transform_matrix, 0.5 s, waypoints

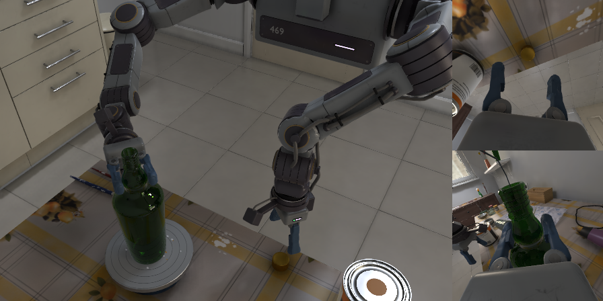R 551 -119 260, 59 81 0, 81 -59 0, 43. L 402 111 113, 0 -1 -100, -64 -77 0, 72. Base. Camera 931 306 793, -65 -40 -65, -53 85 -1
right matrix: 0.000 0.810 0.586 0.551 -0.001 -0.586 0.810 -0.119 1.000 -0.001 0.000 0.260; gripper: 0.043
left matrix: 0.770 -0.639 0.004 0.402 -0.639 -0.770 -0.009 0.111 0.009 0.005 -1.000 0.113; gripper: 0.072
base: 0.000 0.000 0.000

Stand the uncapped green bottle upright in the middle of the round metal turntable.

right matrix: 0.001 0.810 0.586 0.552 -0.001 -0.586 0.810 -0.119 1.000 -0.001 0.000 0.259; gripper: 0.033
left matrix: 0.769 -0.639 -0.002 0.402 -0.639 -0.769 -0.007 0.111 0.003 0.007 -1.000 0.130
